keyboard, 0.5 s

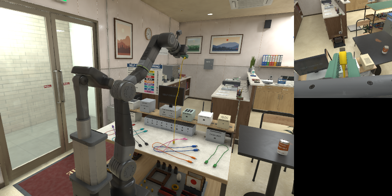R 248 -14 1091, 63 37 69, 74 0 -67, 15. Base. Camera 656, 0 24 97, 100 -2 0

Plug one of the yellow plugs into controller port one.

> a83 r38 w54 i2 q5 l1 x15
